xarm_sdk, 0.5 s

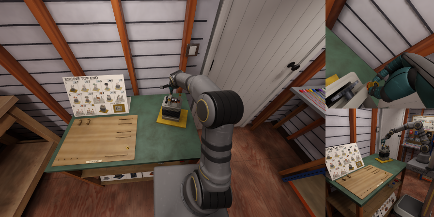R 600 61 228, 2 0 -100, 100 -4 2, 2, tips 12 29 105, 15 49 106, 5 38 58. Base. Camera 17 154 746, 65 -4 -76, -6 -100 0
arm.set_servo_cartesian([599.9, 60.6, 228.3, 178.7, 0.1, 87.9])
arm.set_gripper_position(24)
arm.move_thumb(12.3, 28.8, 104.5)
arm.move_index(14.8, 49.1, 105.6)
arm.move_middle(5.3, 38.3, 57.8)
base.move(0.0, 0.0, 0.0)

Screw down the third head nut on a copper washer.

arm.set_servo_cartesian([599.7, 60.9, 228.5, 178.6, 0.0, 87.8])
arm.set_gripper_position(97)
arm.move_thumb(9.0, 24.3, 104.7)
arm.move_index(17.9, 54.0, 105.7)
arm.move_middle(5.3, 38.2, 57.0)
base.move(0.0, 0.1, 0.0)
